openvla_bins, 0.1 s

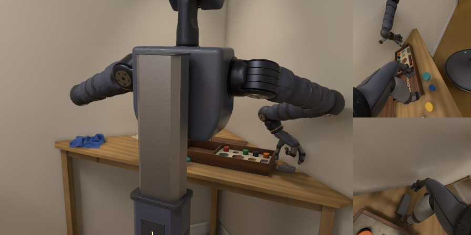R 490 183 1355, -1 97 24, 90 11 -43, 80, tips 15 -1 125, 24 94 126, 7 94 125, -9 40 66, -21 39 59. L -24 25 1409, -1 97 24, -96 -8 26, 46, tips 15 -16 124, 23 -77 126, 6 -77 125, -10 -40 66, -21 -39 60. Base. Camera 550, 1 -97 -24

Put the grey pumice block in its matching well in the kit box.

128 130 128 128 128 128 212 128 128 128 128 128 128 128 128 128 128 128 128 128 128 128 128 128 128 128 128 128 121 128 128 128 128 128 128 128 128 128 128 128 128 128 128 128 128 128 128
